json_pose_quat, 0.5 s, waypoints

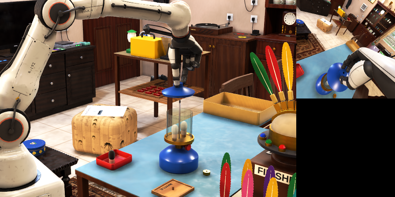R 719 5 1135, -2 0 -100, 80 60 -2, 25, tips 21 42 176, 34 90 178, 8 87 177, -14 61 79, -31 59 72. Camera -313 -1223 1549, 56 77 -29, 81 -59 0
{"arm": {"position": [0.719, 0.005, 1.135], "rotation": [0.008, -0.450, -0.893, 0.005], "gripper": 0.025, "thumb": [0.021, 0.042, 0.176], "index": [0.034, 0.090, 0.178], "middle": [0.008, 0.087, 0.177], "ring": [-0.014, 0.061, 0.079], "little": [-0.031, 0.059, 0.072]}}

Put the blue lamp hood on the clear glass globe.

{"arm": {"position": [0.728, 0.004, 1.106], "rotation": [0.000, -0.458, -0.889, 0.002], "gripper": 0.010, "thumb": [0.023, 0.060, 0.171], "index": [0.032, 0.080, 0.175], "middle": [0.009, 0.079, 0.174], "ring": [-0.014, 0.062, 0.079]}}
